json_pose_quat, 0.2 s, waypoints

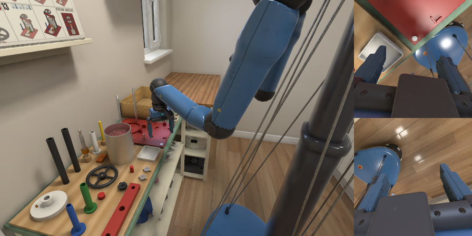R 323 -467 142, 0 0 -100, 0 -100 0, 94. L 477 97 95, 0 -1 -100, -59 -81 1, 94. Base. Camera 26 682 557, 47 -75 -47, -85 -53 1
{"right": {"position": [0.323, -0.467, 0.142], "rotation": [0.000, -1.000, 0.000, -0.001], "gripper": 0.094}, "left": {"position": [0.477, 0.097, 0.095], "rotation": [0.003, 0.951, -0.310, 0.000], "gripper": 0.094}, "base": [0.000, 0.000, 0.000]}

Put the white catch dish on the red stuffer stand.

{"left": {"position": [0.481, 0.126, 0.086], "rotation": [-0.003, 0.898, -0.439, -0.001]}}
